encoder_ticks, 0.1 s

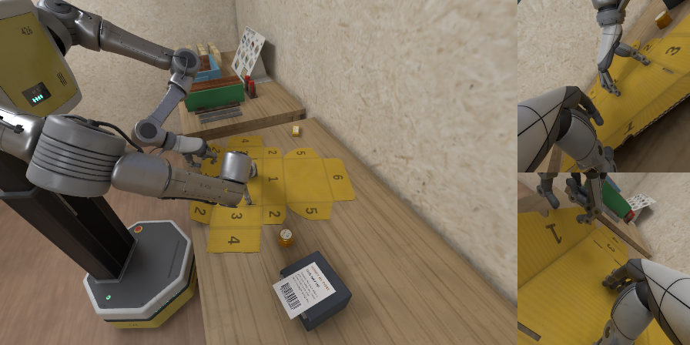R joints 72 36 -114 67 -12 24 74, 646 -55 14, 11 5 -99, 2 100 5, 104, tips 9 -11 132, 25 108 136, 6 113 135, -11 113 131. L joints 61 25 -108 117 10 -107 117, 492 35 55, 22 25 -94, -97 -3 -23, 23, tips 15 -23 122, 17 -77 124, 6 -47 80, -11 -43 72. Torso joints 821. Base. Camera 718 -643 614, -4 74 -67, 100 0 -6
2864,2452,752,2816,1908,2317,2886,104,9,-11,132,25,108,136,6,113,135,-11,113,131,2743,2329,819,3380,2159,826,3379,23,15,-23,122,17,-77,124,6,-47,80,-11,-43,72,821,0,0,2048

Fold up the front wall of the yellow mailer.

2849,2434,746,2785,1910,2330,2875,90,10,-6,133,27,98,138,5,114,135,-11,113,131,2746,2330,823,3370,2160,832,3377,7,18,-36,120,17,-78,124,6,-47,80,-11,-43,72,820,0,0,2048
